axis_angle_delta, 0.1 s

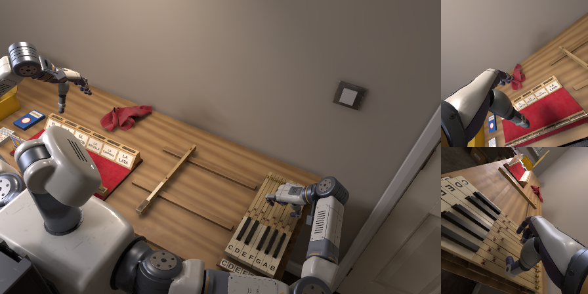R 532 -378 92, 12 10 -99, 0 99 10, 39, tips 15 8 111, 16 80 109, 7 43 74, -10 41 66, -21 39 59. L 420 342 330, 0 0 -100, -100 0 0, 96, tips 15 12 123, 21 -106 124, 4 -106 125, -13 -107 122, -28 -104 102. Base. Camera -186 -459 1031, 65 29 -70, 46 -89 6

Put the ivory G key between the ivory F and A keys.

right position: -1.6 0.0 4.9; rotation: 0.55 0.66 0.52 0.1; gripper: 3.2; thumb: 0.1 0.6 -0.2; index: 0.0 0.0 0.0; middle: 0.0 0.0 0.0; ring: 0.0 0.0 0.0; little: 0.0 0.0 -0.1
left position: 0.0 0.0 0.0
base: 0.0 0.0 0.0
